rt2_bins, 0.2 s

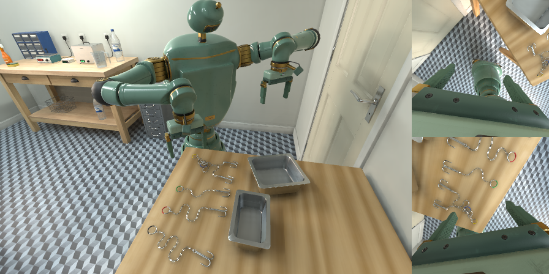R 518 -239 153, 0 0 -100, 0 -100 0, 110. L 433 189 227, 0 0 -100, 0 -100 0, 110. Camera 1069 -379 585, -77 29 -56, 39 92 -5

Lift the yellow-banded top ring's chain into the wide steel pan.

0 127 129 127 129 126 131 0 128 128 128 128 128 128 0
